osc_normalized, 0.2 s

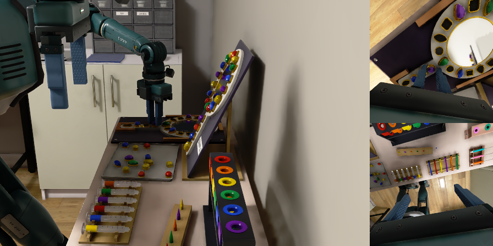R 301 -294 1122, 0 0 -100, 0 -100 0, 110. L 379 347 834, 0 -1 -100, 70 -71 1, 24. Base. Camera 458 -885 1290, 1 94 -35, 100 -1 1

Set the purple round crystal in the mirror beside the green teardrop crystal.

[0.000, 0.000, 0.000, 0.000, 0.000, 0.000, -1.00, 0.000, 0.000, 0.000, 0.005, 0.001, 0.004, 0.46, 0.000, 0.000, 0.000]
